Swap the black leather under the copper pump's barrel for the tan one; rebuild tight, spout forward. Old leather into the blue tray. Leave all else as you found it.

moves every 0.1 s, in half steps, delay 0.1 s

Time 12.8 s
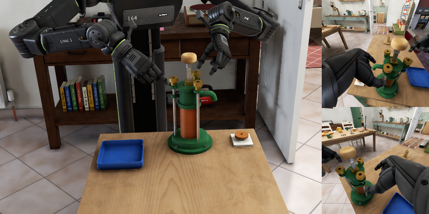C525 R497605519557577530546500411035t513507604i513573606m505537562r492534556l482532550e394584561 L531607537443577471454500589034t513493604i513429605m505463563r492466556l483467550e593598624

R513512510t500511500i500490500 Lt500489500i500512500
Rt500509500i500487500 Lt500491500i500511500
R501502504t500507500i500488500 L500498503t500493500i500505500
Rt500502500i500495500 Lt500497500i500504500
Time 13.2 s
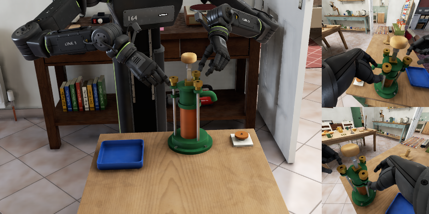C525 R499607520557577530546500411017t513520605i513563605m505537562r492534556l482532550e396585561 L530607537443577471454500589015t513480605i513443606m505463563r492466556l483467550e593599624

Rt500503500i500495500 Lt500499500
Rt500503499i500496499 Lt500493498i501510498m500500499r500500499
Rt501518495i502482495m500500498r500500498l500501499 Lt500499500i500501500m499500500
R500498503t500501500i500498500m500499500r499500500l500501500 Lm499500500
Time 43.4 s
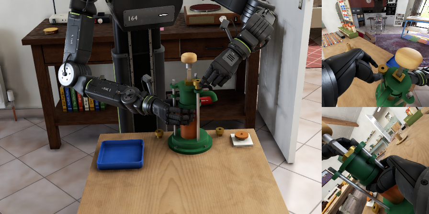C525 R518631524600500499499499400049t513511605i517573607m503572606r489573603l477573592e418628596 L525606512444579525542500591010t512477604i513445605m505464562r492466556l482467550e580578593

L468500534t503494500
L533500523t502497500
L579498504t501499500
L590498479
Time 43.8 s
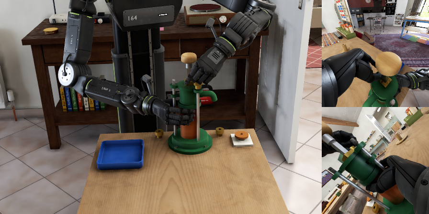C525 R518631524600500499499499400049t513511605i517573607m503572606r489573603l477573592e418628596 L519606517444579525542500591009t513476604i513445605m505464562r492466556l482467550e582578595

Rm501480496l499500500 L573500461
L525500463i500513498
L466498476i500506499
L417498501i500501500
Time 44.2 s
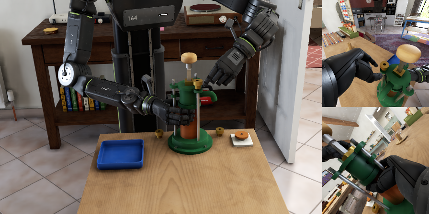C525 R518631524600500499499500400049t513511605i518573607m503572606r489573603l476573592e418628596 L530606512444578526542500591009t513476604i513445605m505464562r492466556l482467550e580578593

L404498523i499499500e494500495
L431500541
L472502542t502492499
L535500526t500497500
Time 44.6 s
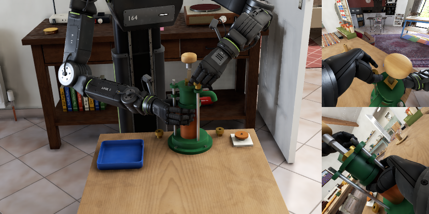C525 R518631524600500499499500400049t513511605i518573607m503572606r489573603l476574592e418628596 L518606514444579526542500591012t512479605i513445605m505464562r492466556l482467550e579578593

L579498504t500499500
L590498479
L572500462
L522502463i500512499
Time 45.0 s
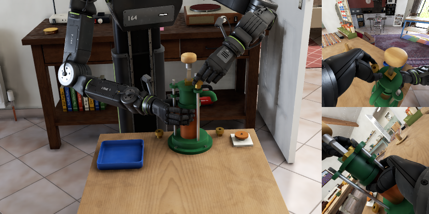C525 R518631524600500499499500400049t513511605i518573607m503572606r489573603l476574592e418628595 L528606515444579525542500591013t513476604i512437606m505464562r492466556l482467550e582578595

L463500475
L417498501i500501500
L403498525e494502495
L431498541
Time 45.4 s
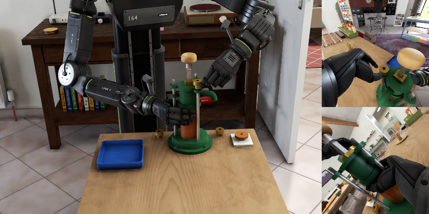C525 R518631524600500499499500400049t513511605i518573607m503572606r489573603l476574592e418628596 L525606511444579526542500591011t511478605i513446606m505464562r492466556l482467550e579578592

L470500543t504494499i500496500
L534500527t501504500i500492500
L576498504t500506500
L579498475t500507500
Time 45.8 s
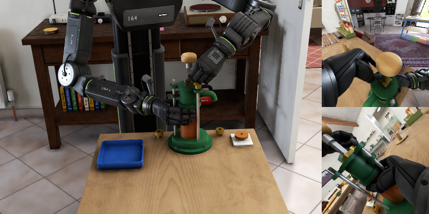C525 R518631524600500499499500400049t513511605i518573607m503572606r489573603l476574592e418628595 L519606517444579525542500591012t513478604i513442605m505464562r492466556l482467550e582578595

L554500458t500503500
L516502468500504500500i500505499
L485502487500508500500i500501500
L470500503499514498500
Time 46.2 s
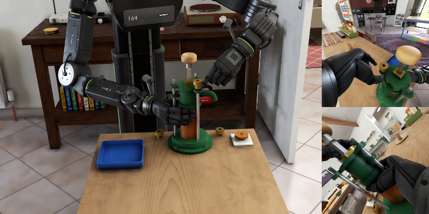C525 R518631524600500499499500400049t513511605i518573607m503572606r489573603l476574592e418628595 L529606512444578526542500591021t513484604i513437605m505464562r492466556l482467550e581578594

L469498512499514498500
L476498511499514498500
L481498512500514500500
hold
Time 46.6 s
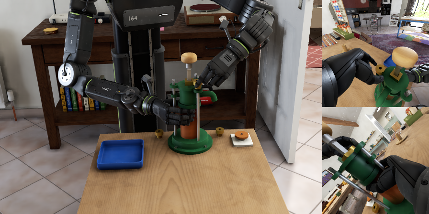C525 R518631524600500499499500400049t513511605i518573607m503572606r489573603l476574592e418628595 L525606513446579530550500587021t513484605i513437605m505464562r492466556l482467550e577578591

hold
hold
Lt500497500i500503500
Lt500492500i500509500
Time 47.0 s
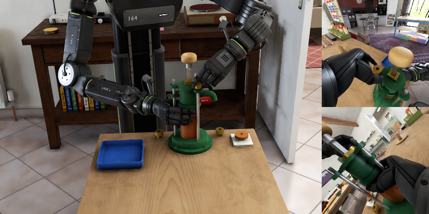C525 R518631524600500499499500400049t513511605i518573607m503572606r489573603l476574592e418628595 L524606514447579532552500585021t513484605i513437605m505464562r492466556l482467550e577578591

Lt500497500i500503500
Lt500491498i501509498m500500499r500500499l500500499
Lt501484496i502516495m500500497r500500497l501500498
Lt502480493i503521493
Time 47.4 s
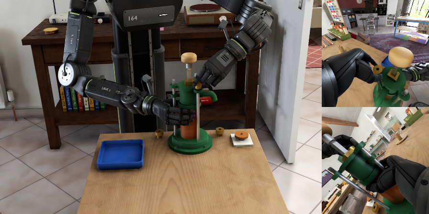C525 R518631524600500499499500400049t513511605i518573607m503572606r489573603l476574592e418628595 L524606514447579532552500585011t512477604i513443605m505464561r492466555l482467549e577578591

Lt502481494m500500497l501500498
Lt502481493m500500497r500500498l501500498
L498498501500498500500t502481494r500500498
L498500501500484500500m500500497r500500498l500500498
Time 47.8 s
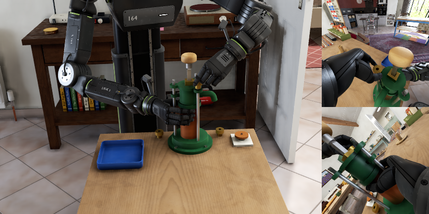C525 R518631524600500499499500400049t513511605i518573607m503572606r489573603l476574592e418628595 L524606514447579532552500585010t512476604i513444605m505463558r492466552l483467547e577578591

Rt502546481i500488500r501492499l501500500 L500500503500470500500i503520493r500500498l500500498e535496526
L499500506500458500500
L500498507500452500500m500500498r500500498l500500498
L500498507500452500500
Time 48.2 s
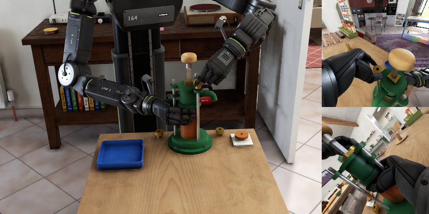C525 R518631524600500499499500400049t513511605i517573607m503572606r490573602l477574592e418628595 L524606513443579523537500593010t513476604i513444605m505463555r492466550l482467545e581577594

L500498507500454500500
L499494506500468500500m500499499r500499499l500499499
L498486504
L497472502
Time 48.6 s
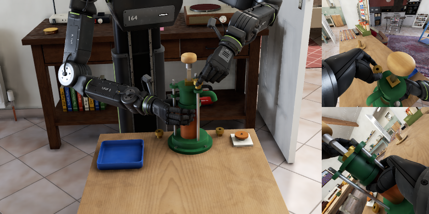C525 R518631524600500499499500400049t513511605i517573607m503572606r490573602l477574592e418628595 L524606514439579508514500599010t512476604i513444605m505463553r492466548l482466544e588575600

L497462502
L497468502m500500499r500499499l500499499
Rm500480495l499499500 L498480501
L498492501
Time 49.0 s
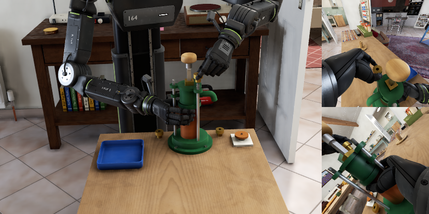C525 R518631524600500499499500400049t513511605i517573607m503572606r490573602l477574592e418628595 L524601514439579508513500599010t512476604i513444605m505462553r492465548l482465543e589573600

hold
Rl500498500
hold
L512498496500496500500
L539498488500490500500
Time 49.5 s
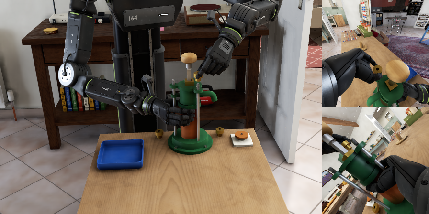C525 R518631524600500499499500400049t513511605i517573607m503572606r490573602l476573592e418628596 L524601514439579508513500599010t512476604i513444605m506463552r492465547l482465543e589573600

L570498476500482500500
L598500467498474501500
L616504461498470501500
L622510459498466501500
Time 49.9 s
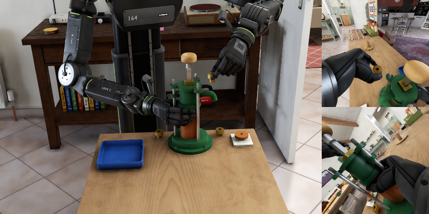C525 R518631524600500499499500400049t513511605i517573607m503572606r490573602l476573592e418628596 L538601509438578500501500600010t512476604i513444605m506463552r492465547l482465543e591573602

R496490498 L613532463499464498500
R496476498 L588566470499462498500e505516509
R496460498 L555598480499464498500e500528510
R494446499 L525620490500466500500
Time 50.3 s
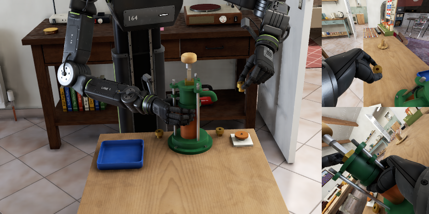C525 R518631523600501498498501400049t510511604i516573607m502572606r489573602l476573592e417628595 L554607503439578489483501599010t512476604i513444605m506463552r492465547l482465543e592574604

R496430501t508546481i501482499m502483496r501493499l501497501 L506630501500468500500
R497416502 L494634505499470498500t504481494i503519494r499499499
R497406502 L489636506497474500500
R497398502 L485636504497480500500
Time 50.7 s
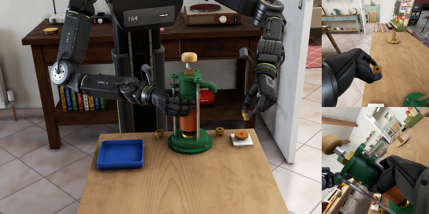C525 R518621523600501498498501400049t508511604i516572607m501573606r489574602l476574592e413625590 L556629501442578479466500594010t513476604i513444605m506463552r492464547l482465543e591582606

R498394504e470448435 L484628502497486500500e453558485
R498390504499498498500t510546481r501493500l500497501e474444434 L484614502
R499392506e478442436 L488590504
R498394504e484442439 L492564503
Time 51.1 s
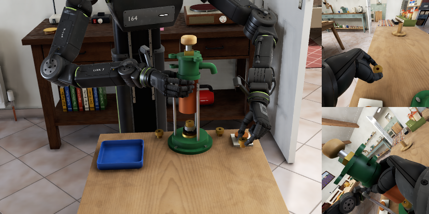C525 R518606523600501498498501400048t506511604i516572607m502573606r489575602l476575591e408617581 L554650501443578474459501591010t514476604i513444605m506463552r491464547l482465543e585591604

R499394506e488442441 L495538504t501481494i503519493
R498394504e490442445
R498400504e494446449
R498408504e499450456
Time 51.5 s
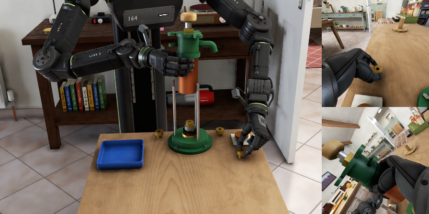C525 R518588523600500499499501400048t505512604i516572607m502573606r489575602l476576591e405606569 L554657500443578473459501591010t513476604i514444605m506463552r491464547l482465543e580594603

R499430506e500462467
R501454504e501476479
Re501488489
hold
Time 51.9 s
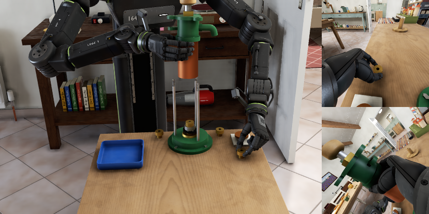C525 R518580523600500499499501400048t505512604i516572607m502573606r489575602l476576591e405602566 L554657500444578473459501591010t513476604i514444605m506463552r491464547l482465543e580594602

hold
R498492504
hold
L498496507
R496490505 L497496510
hold
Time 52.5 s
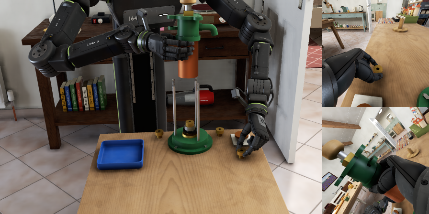C525 R518580523600500499499500400048t505512604i516572607m502573606r489575602l476576591e405602566 L554657500444578473459501591010t513476604i514444605m506463552r491464547l482465543e580594603

hold
hold
hold
R492492476502502499500 Lt502488497i501512497
R481490446503506498500 Lt500498500i500502500
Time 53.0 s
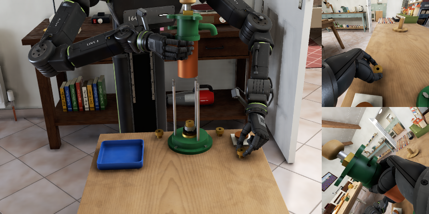C525 R517580523600500499499500400048t505512604i516572607m502573606r489575602l476576591e405601566 L554657501444578473459501591010t513476604i514444605m506463552r491464547l482465543e581595603

R472490415506508498500e495472481 Lt500501500i500499500
R466488400508510497500e497466477 Lt500501500i500499500
R464488394509512495500e500464474 Lt500502500i500499500
R464488391509512495500e506462472 L500490507500500500500t500499500i500501500
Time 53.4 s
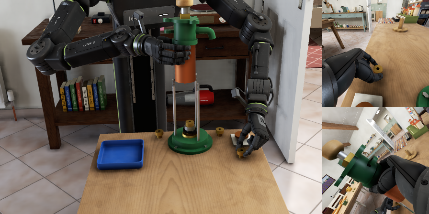C525 R514580511600499496496503400048t504511604i516572607m502573606r489575602l476576591e404598563 L554657501444578473459501591013t513478604i514442606m506463552r491464547l482465543e581595603

R464490391509512495500e512464473 L514470515t500504500i501496500
R465498393508512497500e516468475 L527448525498500504500t500502500i500498500m500501502r500500501l500500501
R469522408508512497500e522486483 L522442538490496513500t500508500i500493500m500501505r500501503l500501503
R475550426506510498500e527508492 L506448551481494525500t500502500i499498500r501503504
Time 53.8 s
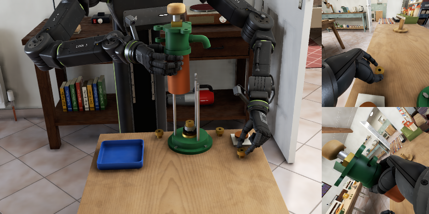C525 R508580490599497489489509401048t505512604i516572607m502573606r489575602l476576591e406592559 L557652502443578473458501591017t513481605i514439606m506463553r491464547l481465543e586592607

R483578455e530534507 L486462557474492532500t500507500i499494500m500500505r500502505l500501503
R491598479e533554520 L473470556470490536500t500502500i499499500m500500505r500501503
R498608497e536564530 L466476554467490538500t499507500i499493500m500500505r500500502l501502503
R498614504e541566534 L466478554467490538500t499501500i499499500r500500502
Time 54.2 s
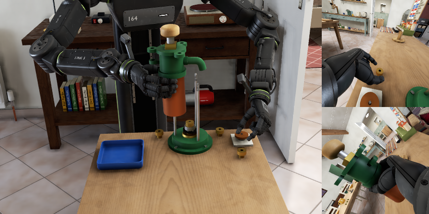C525 R505591481599496486486512402048t505512604i516573607m502573606r489575602l476576591e409597560 L556646509434565462454505589025t513486605i513435606m506464559r492466552l481466546e590597617

R500612507e544564534 L468480553468490540500t500506500i500494500l501501502
R500612507 L466482551468490540500t500502500i500498500r500500502
R500612507 L465482552468488540500t500508500i500493500l500500501
R499610506 L464482551467488538500t500503500i500497500r500500502l500500501
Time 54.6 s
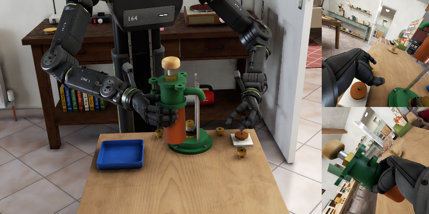C525 R505614481599496485486512402048t505512604i516573607m502573606r489575602l476576591e417610568 L550642517425539447446511584032t513491605i513430606m505464562r492467554l482468549e585612632

R499596506 L461486548467488536500t500508500i500493500
R499578506e553526517 L458492540468490527500
R500554507r500493500e544518511 L457504520477492510500
R500536507e535512509 L461512502488496494500
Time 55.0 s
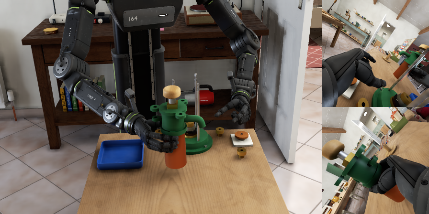C525 R505629481599496485486512402048t505512604i515573607m502573606r489575602l476577591e423614571 L544640523423517438440514579042t512498605i513423606m505464562r492467556l482468550e579619639

R502524506e524504502 L472512494
R501518504e520500497
R500514503e519498495
R501512504e518498497 L500498503499500498500
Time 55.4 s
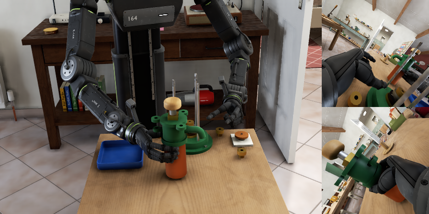C525 R505636481599496485486512402048t504512604i515573607m502573606r489575602l476577591e428616572 L539642522425516436439519577044t513500605i513422606m505464562r492467556l482468550e573622639

R499506506e514500495
Re508500497 L500498503
hold
hold
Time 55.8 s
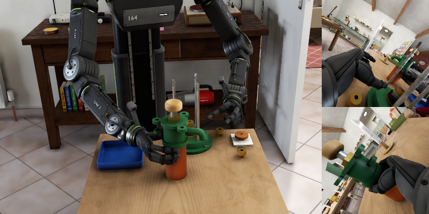C525 R506637482599496485486511402048t506512604i517572607m503573606r490576602l478577591e430616572 L540642522425516436439520577044t513500605i513422606m505464562r492467556l482468550e573622638

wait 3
L500498500
L500500497
hold
hold
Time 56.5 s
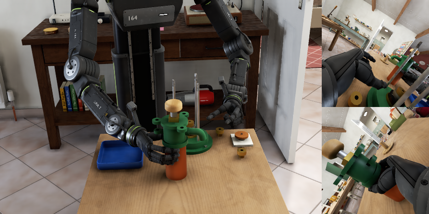C525 R506638482599497485486510402048t507512604i517572607m503573606r490575602l478577591e430616572 L540642522425516436439520577044t513500605i513422606m505464562r492467556l482468550e573622638

hold
R498494501500500500500
hold
hold
hold
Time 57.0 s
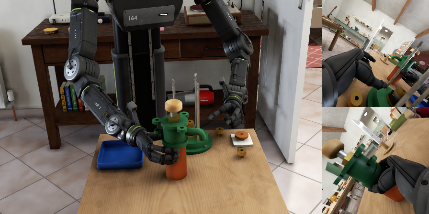C525 R506638482599497485486510401048t507512604i517572607m503573606r490575602l478576591e430616572 L540642522425516436439520577044t513500605i513422606m505464562r492467556l482468550e573622637

Rt508545482i500483499r500494500l498496501 L496496501
R497500502t503523496i500492500m500491499r500497500l499498501 L483496485
Rt501500500i501500500m500500501r500501500l500501500 L470498468
Rt501499500i500501500m500501500l501499500 L460498455
